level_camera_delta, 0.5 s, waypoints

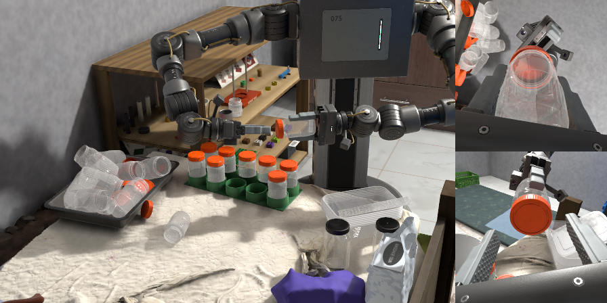R 71 651 1473, 99 11 12, 15 -34 -93, 76. L 156 655 1483, -99 0 -12, 1 -99 -13, 54. Base. Camera 923, -2 44 90, 100 5 0

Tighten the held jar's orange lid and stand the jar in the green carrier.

R505505501499500487500 L500500500500500500491 B500500500
